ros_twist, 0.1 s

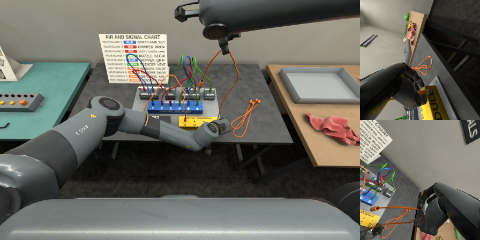R 536 -143 463, -9 -33 -94, 96 -27 1, 0, tips 18 36 108, 24 52 110, 6 45 63, -14 43 56. L 489 -195 77, 61 5 -79, -16 98 -6, 19, tips 17 -29 123, 25 -64 125, 6 -64 125, -14 -65 121. Base. Head 0 57. Camera 120 0 714, 54 0 -84, 0 -100 0

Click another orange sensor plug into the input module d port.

right_twist: {linear: {x: 0.000, y: 0.000, z: 0.000}, angular: {x: 0.00, y: 0.00, z: 0.00}}
right_gripper: {position: 0.000}
right_thumb: {thumb_x: 0.000, thumb_y: 0.000, thumb_z: 0.000}
right_index: {index_x: 0.000, index_y: 0.000, index_z: 0.000}
right_middle: {middle_x: 0.000, middle_y: 0.000, middle_z: 0.000}
right_ring: {ring_x: 0.000, ring_y: 0.000, ring_z: 0.000}
left_twist: {linear: {x: 0.000, y: 0.000, z: 0.000}, angular: {x: 0.00, y: 0.00, z: 0.00}}
left_gripper: {position: 0.012}
left_thumb: {thumb_x: 0.000, thumb_y: 0.000, thumb_z: 0.000}
left_index: {index_x: -0.007, index_y: 0.020, index_z: 0.001}
left_middle: {middle_x: 0.000, middle_y: 0.021, middle_z: 0.006}
left_ring: {ring_x: 0.001, ring_y: 0.013, ring_z: 0.000}
cmd_vel: {linear: {x: 0.000, y: 0.000}, angular: {z: 0.00}}
head: {pan: 0.00, tilt: 0.00}
